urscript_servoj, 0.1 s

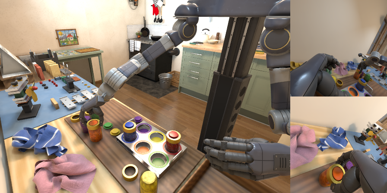R joints 23 57 -71 66 15 -85 81, 628 -195 106, 2 0 -100, 74 -68 1, 49, tips 13 13 124, 24 77 125, 6 78 125, -10 42 56, -22 41 51. L joints 88 22 -55 92 100 -84 -14, 434 253 237, 7 -92 -38, -95 6 -31, 77, tips 15 -1 124, 21 -93 126, 4 -92 125, -13 -93 122, -28 -94 107. Torso joints 640. Base. Camera 757 375 524, -52 -72 -47, -81 59 0
servoj([0.3982, 0.9897, -1.2367, 1.1586, 0.2613, -1.4751, 1.4160]) # right
rq_move(124) # right
set_thumb([0.013, 0.013, 0.124]) # right
set_index([0.024, 0.077, 0.125]) # right
set_middle([0.006, 0.078, 0.125]) # right
set_ring([-0.010, 0.042, 0.056]) # right
set_little([-0.022, 0.041, 0.051]) # right
servoj([1.5419, 0.3834, -0.9549, 1.5982, 1.7442, -1.4644, -0.2430]) # left
rq_move(52) # left
set_thumb([0.015, -0.001, 0.124]) # left
set_index([0.021, -0.093, 0.126]) # left
set_middle([0.004, -0.092, 0.125]) # left
set_ring([-0.013, -0.093, 0.122]) # left
set_little([-0.028, -0.094, 0.107]) # left
set_torso([0.640])
set_base([0.000, 0.000, 0.0000])

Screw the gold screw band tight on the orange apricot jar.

servoj([0.2060, 1.0322, -1.1228, 0.9270, 0.2275, -1.6552, 1.6951]) # right
rq_move(162) # right
set_thumb([0.017, 0.049, 0.116]) # right
set_index([0.022, 0.060, 0.122]) # right
set_middle([0.006, 0.060, 0.120]) # right
set_ring([-0.011, 0.042, 0.057]) # right
set_little([-0.021, 0.041, 0.051]) # right
servoj([1.5396, 0.3849, -0.9549, 1.5973, 1.7448, -1.4625, -0.2421]) # left
set_index([0.021, -0.093, 0.125]) # left
set_ring([-0.013, -0.092, 0.122]) # left
set_little([-0.027, -0.094, 0.108]) # left
